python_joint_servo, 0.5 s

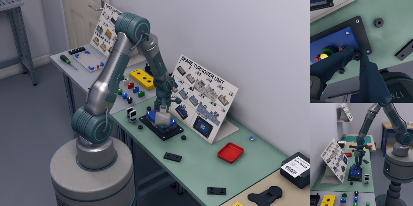R joints 0 32 126 1 23 -131, 456 2 928, -1 1 -100, -76 -65 0, 22. Torso joints 260. Base. Camera -745 -1081 2218, 59 56 -58, 68 -74 -2
arm.servo_j([-0.002, 0.557, 2.200, 0.019, 0.393, -2.294])
arm.gripper.move(0.022)
torso.move(0.260)
base.move(0.000, 0.000, 0.000)

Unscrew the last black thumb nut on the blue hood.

arm.servo_j([0.005, 0.562, 2.187, 0.003, 0.392, -2.929])
arm.gripper.move(0.000)
